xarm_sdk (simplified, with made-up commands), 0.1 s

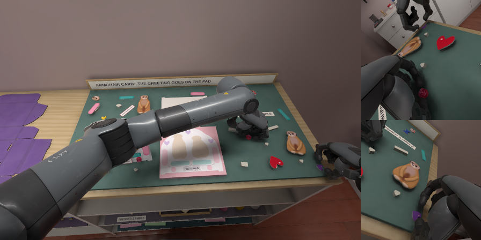R 366 -457 27, -1 0 -100, 99 -12 -1, 12, tips 18 26 107, 26 66 109, 6 44 75, -13 40 66. L 488 -253 15, 0 0 -100, 12 99 0, 11, tips 18 -27 108, 26 -66 109, 6 -44 75, -13 -40 66. Base. Camera 126 -1 554, 63 0 -77, -1 -100 0
right.set_servo_cartesian([366.2, -456.8, 26.7, -179.7, -0.1, 82.9])
right.set_gripper_position(111)
right.move_thumb(17.6, 26.0, 107.5)
right.move_index(25.7, 66.0, 108.5)
right.move_middle(5.6, 43.9, 74.7)
right.move_ring(-13.1, 40.3, 66.5)
left.set_servo_cartesian([488.1, -252.8, 15.3, 179.7, 0.1, 173.1])
left.set_gripper_position(100)
left.move_thumb(17.6, -27.0, 107.6)
left.move_index(25.7, -65.8, 109.3)
left.move_middle(5.6, -43.8, 75.5)
left.move_ring(-13.1, -40.3, 66.3)
base.move(0.0, 0.0, 0.0)

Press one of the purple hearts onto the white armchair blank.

right.set_servo_cartesian([366.0, -456.6, 27.0, -179.7, -0.1, 82.9])
right.move_thumb(17.4, 25.5, 107.4)
right.move_index(26.0, 65.3, 108.6)
right.move_middle(5.6, 43.9, 74.9)
right.move_ring(-13.1, 40.2, 65.8)
left.set_servo_cartesian([488.1, -252.9, 14.2, 179.7, 0.1, 173.1])
left.set_gripper_position(64)
left.move_thumb(17.6, -32.0, 107.6)
left.move_index(25.7, -60.8, 109.4)
left.move_middle(5.6, -43.0, 74.9)
left.move_ring(-13.1, -40.3, 66.2)
